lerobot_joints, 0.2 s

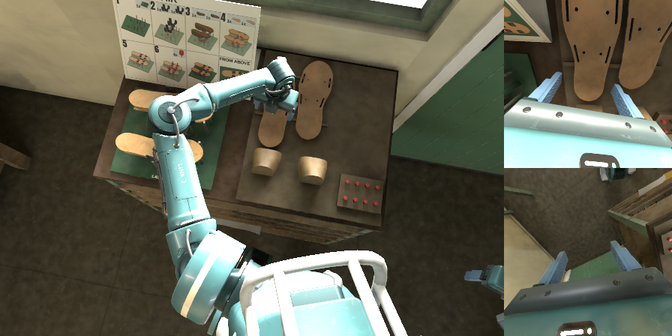R joints 63 86 -55 127 -87 98 -140, 327 -362 1038, 0 -1 -100, 0 100 -1, 80. L joints 94 48 -111 82 -85 73 40, 524 307 930, -1 1 -100, 12 -99 -1, 93. Torso joints 439. Base. Camera 97 150 1951, 23 12 -97, 48 -88 0
{"right_j1.pos": 62.8, "right_j2.pos": 86.2, "right_j3.pos": -55.2, "right_j4.pos": 127.0, "right_j5.pos": -87.3, "right_j6.pos": 97.6, "right_j7.pos": -139.5, "right_grip.pos": 73, "left_j1.pos": 94.2, "left_j2.pos": 47.6, "left_j3.pos": -110.8, "left_j4.pos": 81.9, "left_j5.pos": -84.6, "left_j6.pos": 73.5, "left_j7.pos": 40.1, "left_grip.pos": 84, "t1.pos": 439.3, "forward.pos": 0.0, "left.pos": 0.0, "turn_left.pos": 0.0}

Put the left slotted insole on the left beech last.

{"right_j1.pos": 62.8, "right_j2.pos": 86.2, "right_j3.pos": -55.3, "right_j4.pos": 127.0, "right_j5.pos": -87.3, "right_j6.pos": 97.5, "right_j7.pos": -139.5, "right_grip.pos": 73, "left_j1.pos": 92.0, "left_j2.pos": 46.7, "left_j3.pos": -111.3, "left_j4.pos": 81.5, "left_j5.pos": -85.6, "left_j6.pos": 71.1, "left_j7.pos": 46.9, "left_grip.pos": 84, "t1.pos": 439.4, "forward.pos": 0.0, "left.pos": 0.1, "turn_left.pos": 0.0}
